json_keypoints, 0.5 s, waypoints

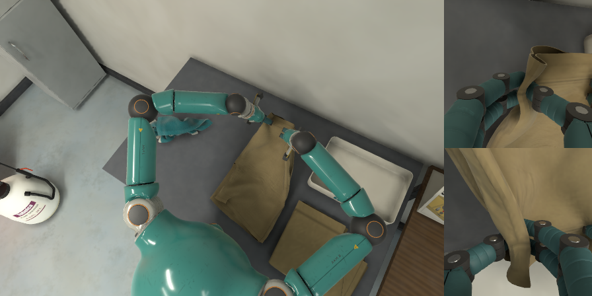R 609 -22 151, 41 28 -87, -12 96 26, 0, tips 0 -10 144, 12 6 146, -12 8 147. L 624 97 152, 41 -29 -86, -12 -96 27, 0, tips 0 13 145, 12 1 146, -12 -1 146. Base. Camera 127 -134 1170, 28 29 -92, 53 -84 -10
{"right": {"points": [559.8, -55.9, 255.0, 609.8, -31.9, 148.2, 607.4, -12.3, 153.4], "thumb": [0.0, -10.4, 143.7], "index": [11.5, 6.1, 146.0], "middle": [-11.5, 8.0, 146.8]}, "left": {"points": [574.5, 132.4, 256.2, 622.3, 87.7, 155.1, 624.8, 106.8, 149.8], "thumb": [0.0, 12.6, 145.5], "index": [11.5, 1.1, 145.6], "middle": [-11.5, -0.9, 145.8]}, "base": [0.0, 0.0, 0.000]}

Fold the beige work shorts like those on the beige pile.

{"right": {"points": [522.9, -57.1, 307.2, 587.8, -34.0, 208.5, 584.9, -14.8, 213.1], "thumb": [0.0, 15.2, 128.2], "index": [11.5, -17.1, 133.3], "middle": [-11.5, -16.3, 133.0]}, "left": {"points": [537.9, 129.1, 308.4, 599.7, 85.3, 214.8, 602.8, 104.5, 210.0], "thumb": [0.0, -19.0, 126.2], "index": [11.5, 22.3, 132.7], "middle": [-11.5, 20.1, 132.6]}, "base": [-0.4, 0.2, 0.000]}
